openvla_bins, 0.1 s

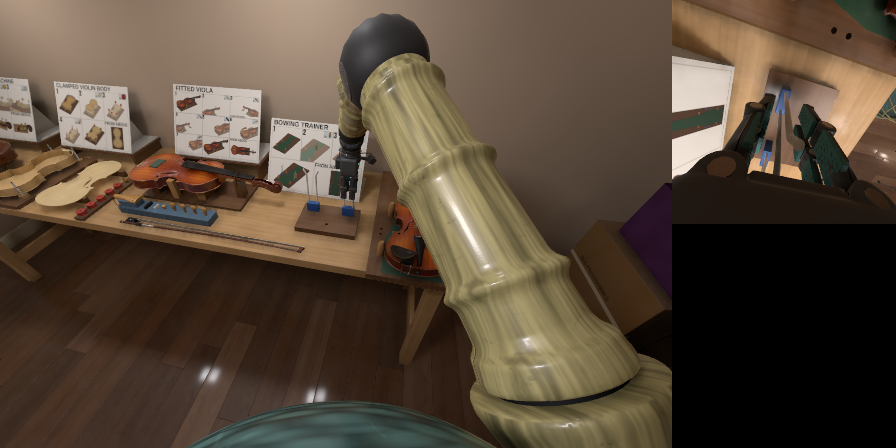R 47 -120 993, -1 74 68, -21 66 -72, 34. Base. Head -5 43. Camera 706, 0 -73 -68

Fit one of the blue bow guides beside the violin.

128 128 128 128 128 128 2 128 128 128 128 128
